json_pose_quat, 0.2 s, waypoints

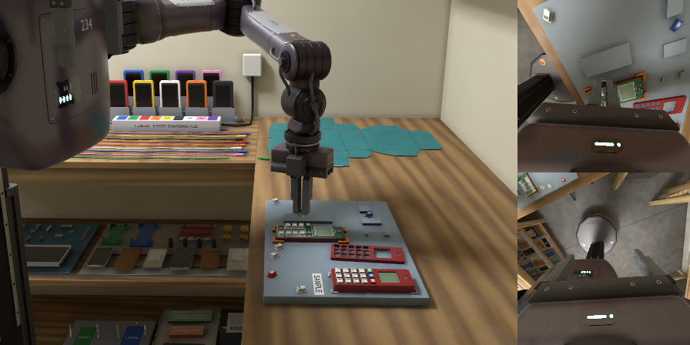R 229 -105 401, 0 0 -100, 0 -100 0, 110. L 434 276 56, 1 0 -100, 99 -12 0, 8. Base. Camera 697 -893 530, -27 91 -32, 96 29 0
{"right": {"position": [0.229, -0.105, 0.401], "rotation": [0.001, 1.000, 0.000, -0.001], "gripper": 0.110}, "left": {"position": [0.434, 0.276, 0.056], "rotation": [0.001, 0.748, 0.663, 0.003], "gripper": 0.008}, "base": [0.000, 0.000, 0.000]}

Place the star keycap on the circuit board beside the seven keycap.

{"left": {"position": [0.410, 0.245, 0.054], "rotation": [-0.002, 0.639, 0.770, -0.002], "gripper": 0.005}}
